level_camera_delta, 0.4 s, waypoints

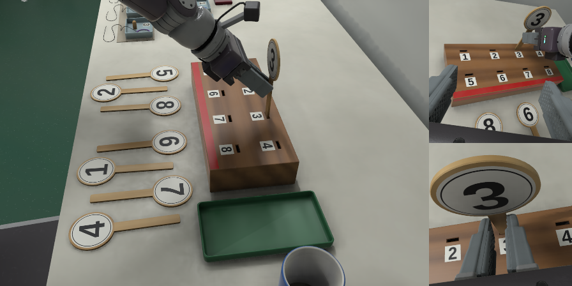R 90 414 615, 70 71 10, 14 0 -99, 17. L -114 304 786, 80 50 -34, -28 -19 -94, 94. Camera 550, 0 67 74, 100 0 0

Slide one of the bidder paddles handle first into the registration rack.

R499511500500500500483 L500500500500500500500
